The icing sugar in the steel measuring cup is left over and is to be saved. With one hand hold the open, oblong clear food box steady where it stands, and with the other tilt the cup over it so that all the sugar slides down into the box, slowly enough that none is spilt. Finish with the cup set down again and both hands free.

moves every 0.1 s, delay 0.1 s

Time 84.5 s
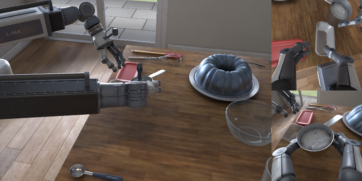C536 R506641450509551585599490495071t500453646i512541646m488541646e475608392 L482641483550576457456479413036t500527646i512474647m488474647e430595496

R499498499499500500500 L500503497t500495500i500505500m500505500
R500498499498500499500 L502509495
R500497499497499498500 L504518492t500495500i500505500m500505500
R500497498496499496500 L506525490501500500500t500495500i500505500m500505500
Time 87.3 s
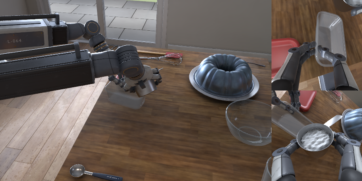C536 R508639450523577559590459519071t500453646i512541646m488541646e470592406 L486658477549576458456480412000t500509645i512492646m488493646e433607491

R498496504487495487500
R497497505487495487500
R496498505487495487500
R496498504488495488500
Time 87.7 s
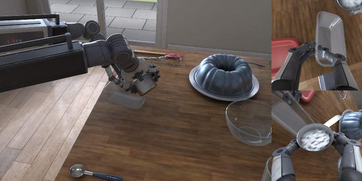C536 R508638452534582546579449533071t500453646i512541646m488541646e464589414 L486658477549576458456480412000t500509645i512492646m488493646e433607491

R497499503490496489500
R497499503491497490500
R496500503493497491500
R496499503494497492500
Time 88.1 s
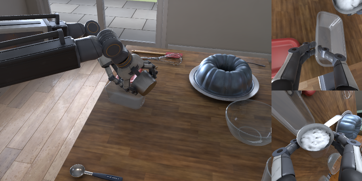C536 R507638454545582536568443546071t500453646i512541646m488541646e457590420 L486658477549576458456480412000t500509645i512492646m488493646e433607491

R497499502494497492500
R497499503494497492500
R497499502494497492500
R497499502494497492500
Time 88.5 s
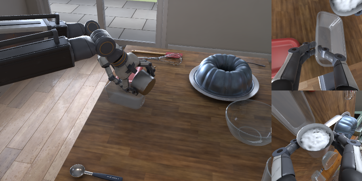C536 R507639455552579531559440553071t500453646i512541646m488541646e452591423 L486658477549576458456480412000t500509645i512492646m488493646e433607491

R496499502494497492500
R496498503495497492500
R496498502495497493500
R496498502495497492500
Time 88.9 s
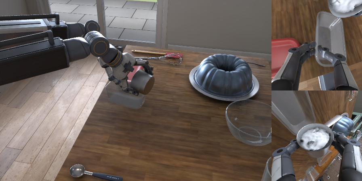C536 R506639456560575527550438561071t500453646i512541646m488541646e447594426 L486658477549576458456480412000t500509645i512492646m488493646e433607491

R496498502495497492500
R496498502495497492500
R496498502495497492500
R495498502495497492500
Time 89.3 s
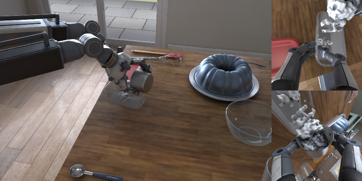C536 R505639457566571525541438567071t500453646i512541646m488541646e443596428 L486658477549576458456480412000t500509645i512492646m488493646e433607491

R495497503495497492500
R495497503495497492500
R495498502495497492500
R494498502495497491500
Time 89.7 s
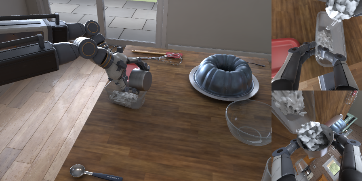C536 R504638459573564523531439573071t500453646i512541646m488541646e438599430 L486658477549576458456480412000t500509645i512492646m488493646e433607491

R494498502496497491500
R494498502496497491500
R495498502496497491500
R494499502495496491500
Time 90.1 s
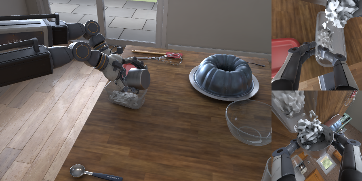C536 R502638460579556523520441578071t500453646i512541646m488541646e433602431 L486658477549576458456480412000t500509645i512492646m488493646e433607491

R494499502495496491500
R493498502495496490500
R493499502496496490500
R493499501496496490500
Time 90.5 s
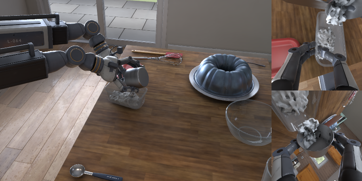C536 R500638461585547523508445583071t500453646i512541646m488541646e428607431 L486658477549576458456480412000t500509645i512492646m488493646e433607491

R494499501496496489500
R493500502495496489500
R493500502496496489500
R493500501496496488500
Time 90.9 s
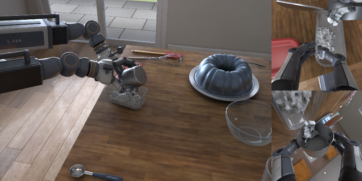C536 R498638462590536526495450586071t500453646i512541646m488541646e423612430 L486658477549576458456480412000t500509645i512492646m488493646e433607491

R494499500496495488500
R494500500496495490500
R496499500498497492500
R497500500499498495500
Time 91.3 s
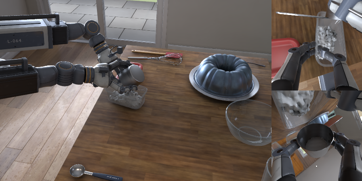C536 R495638463592523530482456588071t500453646i512541646m488541646e419619428 L486658477549576458456480412000t500509645i512492646m488493646e433607491

hold
hold
R499498499
hold
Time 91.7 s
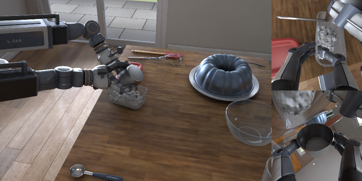C536 R495639463593520532479458588071t500453646i512541646m488541646e419621428 L486658477549576458456480412000t500509645i512492646m488493646e433607491

hold
R499498499500500499500
R500498498500501501500 Lt500493497i500506498m500506498
R500498497501501504500 Lt500499500i500501500m500501500
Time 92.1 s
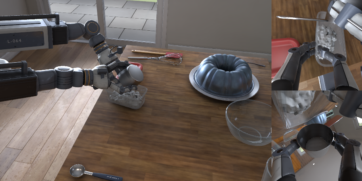C536 R495639463593519532479458588071t500453646i512541646m488541646e419621428 L486658477549576458456480412000t500509645i512492646m488493646e433607491

R501496495503503509500 Lt500502500i500499500m500499500
R503493493505505513500 Lt500503500i500497500m500497500
R504492491506506517500 Lt500503499i500496499m500496499
R507492487509509522500 Lt500508500i500492500m500491500
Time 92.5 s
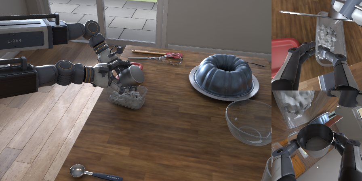C536 R496638461591528529487453587071t500453646i512541646m488541646e420616428 L486658477549576458456480412004t500511645i512490647m488491647e433607491

R508491483511512526500 L499498500t500515500i500484499m500484500
R510490480513514527500 L497492502t500516500i500484500m500484500
R511491478515515527500 L495485505t500511500m500488500
R513493476516516525500 L489473511
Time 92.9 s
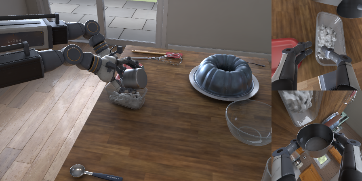C536 R499635455581554521518442579071t500453646i512541646m488541646e429601427 L486657477549576458456480412030t500524645i512477646m488478646e433607491

R513494474517517524500 L484464518i500498500
R514496472518517523500 L479457523t500501500
R515497471520518521500 L479456523
R516499469521518519500 L488458515
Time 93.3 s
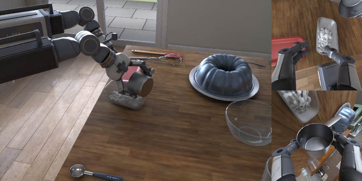C536 R505634444563575520556438556071t500453646i512541646m488541646e444590420 L480644484550576458456480412041t500529645i512471647m488472646e428596496

R516501468522519518500 L498463505
R516503467523519516500 L505473497
R516505467523519515500 L506483495
R515506467524519513500 L504492496
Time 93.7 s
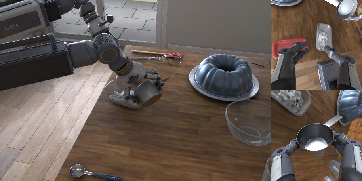C536 R511635432549582530581445519071t500453646i512541646m488541646e458587405 L478629488549576458456480412041t500530645i512471647m488472646e426585499

R515507466525519511500
R514507466525520509500
R514508466526520507500
R514510467526521505500
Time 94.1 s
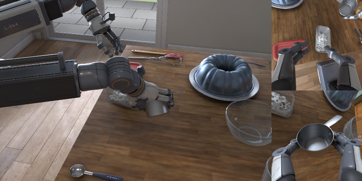C536 R518638419545577545589460478071t500453646i512541646m488541646e465592386 L479628487549576458456480412041t500530645i512471647m488472646e428584499

R514511467526521503500
R513512467525522501500
R513514466523524499500
R513516465521526497500
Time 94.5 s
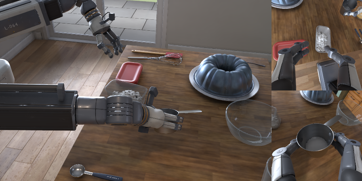C536 R525643406557561556579480442071t500453646i512541646m488541646e464604370 L479628487549576458456480412041t500530645i512471647m488472646e428584499

R514518465519527496500
R514522464515525495500
R514526465510522496500
R510525473505515497500
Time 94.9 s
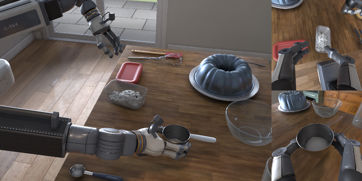C536 R531651391578544546552497414071t500453646i512541646m488541646e459619363 L479628487549576458456480412041t500530645i512471647m488472646e428584499

R506521484501508499500
R503515493
R501509497
R499503499
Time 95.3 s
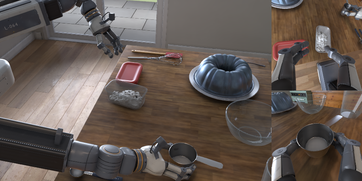C536 R535660383584540536539500408071t500453646i512541646m488541646e459629361 L479628487549576458456480412041t500530645i512471647m488472646e428584499

hold
hold
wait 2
R499499500t500514499i500490499m500490499 Lt500504500i500496500m500495500
Rt500505500i500497500m500497500 Lt500513500i500487500m500487500
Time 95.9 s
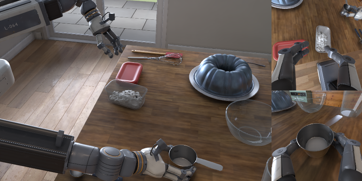C536 R535661383584540536539500408071t500453646i512541646m488541646e459630361 L479628487549576458456480412041t500530645i512471647m488472646e428584499

Rt500499500i500501500m500501500 Lt500521500i500479500m500479500
Rt500498500i500502500m500502500 Lt500523500i500477500m500477500
Rt500497500i500503500m500503500
Rt500496500i500504500m500504500
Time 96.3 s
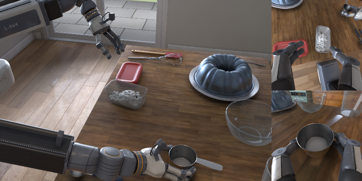C536 R535661383584540536539500408075t500451646i512543647m488542646e459630361 L479628487549576458456480412078t500548646i512453647m488453647e428584499

Rt500488500i500514500m500514500
Rt500488500i500515500m500516500
Rt500493500
hold
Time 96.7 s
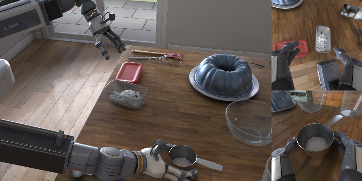C536 R535661383584540536539500408096t500441646i512554647m488554647e459630361 L479628487549576458456480412094t500556646i512445647m488445647e428584499

hold
hold
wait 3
R496497499
R492494497
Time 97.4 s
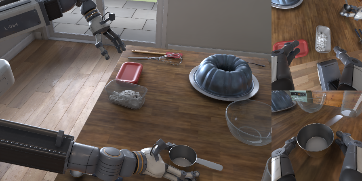C536 R535661383584540536539500408103t500439646i512559647m488560647e459630361 L479628487549576458456480412094t500556645i512445647m488445647e428584499

R482486492
R472478488
R467467486
R467459487
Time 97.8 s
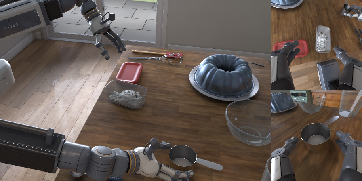C536 R529657380584540535539500408103t500439646i512559647m488560647e452626359 L479628487549576458456480412094t500556645i512445647m488445647e428584499

R473455489
R480457492
R489467495
R494479497
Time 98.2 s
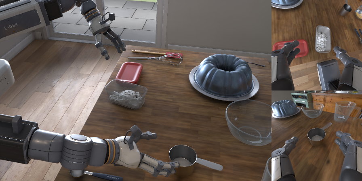C536 R517640376584540536539500408103t500439646i512559647m488560647e441612356 L479628487549576458456480412094t500556645i512445647m488445647e428584499

R497489499
hold
hold
hold
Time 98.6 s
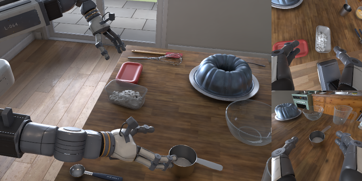C536 R516635375584540536539500408103t500439646i512559647m488560647e439607355 L479628487549576458456480412094t500556645i512445647m488445647e428584499

hold
hold
hold
hold
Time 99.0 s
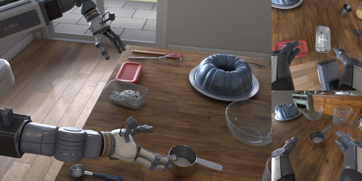C536 R516635375584540536539500408103t500439646i512559647m488560647e439607355 L479628487549576458456480412094t500556645i512445647m488445647e428584499

hold
hold
hold
hold
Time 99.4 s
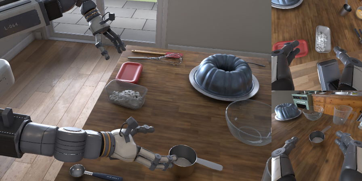C536 R516635375584540536539500408103t500439646i512559647m488560647e439607355 L479628487549576458456480412094t500556645i512445647m488445647e428584499

done
